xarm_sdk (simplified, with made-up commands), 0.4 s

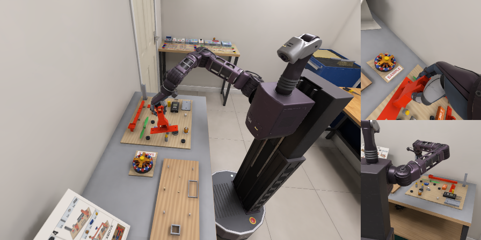R 547 -157 1080, -13 9 -99, 98 -14 -14, 26, tips 13 19 104, 20 58 105, 5 58 105, -8 35 48, -18 35 43. Base. Camera 591 496 1614, -17 -73 -66, -98 19 4
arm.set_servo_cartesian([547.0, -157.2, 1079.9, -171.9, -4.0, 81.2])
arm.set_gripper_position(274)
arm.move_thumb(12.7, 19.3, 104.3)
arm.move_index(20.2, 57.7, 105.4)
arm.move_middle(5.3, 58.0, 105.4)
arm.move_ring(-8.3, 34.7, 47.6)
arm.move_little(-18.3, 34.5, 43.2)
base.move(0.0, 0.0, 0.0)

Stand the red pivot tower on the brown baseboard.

arm.set_servo_cartesian([521.9, -53.0, 1061.4, -174.8, -4.2, 78.2])
arm.set_gripper_position(122)
arm.move_thumb(14.3, 36.3, 99.8)
arm.move_index(19.0, 48.3, 103.1)
arm.move_middle(5.4, 49.6, 102.0)
arm.move_ring(-8.3, 34.9, 47.3)
arm.move_little(-18.1, 34.6, 43.2)
base.move(0.0, 0.2, 0.0)
